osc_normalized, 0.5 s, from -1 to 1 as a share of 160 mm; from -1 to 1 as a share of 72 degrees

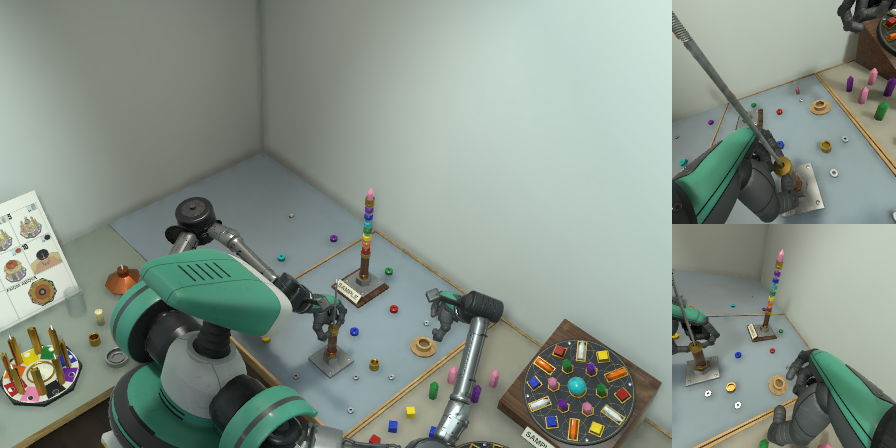R 585 -195 966, -22 22 -95, 70 71 0, 24, tips 17 20 106, 17 74 108, 6 44 74, -10 40 66, -21 40 59. L 460 3 865, 4 -30 -95, -98 -19 2, 11, tips 18 -28 106, 18 -64 107, 6 -44 69, -10 -40 61, -21 -40 55. Base. Camera -414 -885 2257, 54 55 -64, 74 -68 4

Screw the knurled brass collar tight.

[0.000, 0.000, 0.000, 0.000, 0.000, 0.000, 0.49, 0.000, 0.000, 0.000, 0.000, 0.000, 0.000, 0.000, 0.000, 0.000, 0.000, 0.000, 0.000, 0.000, 0.000, 0.000, -0.022, -0.002, 0.001, -0.012, 0.001, -0.688, 1.00, 0.006, -0.019, -0.009, 0.000, 0.010, -0.004, 0.000, -0.001, -0.023, 0.001, -0.002, -0.017, -0.005, -0.005, -0.015, 0.000, 0.000, 0.000]
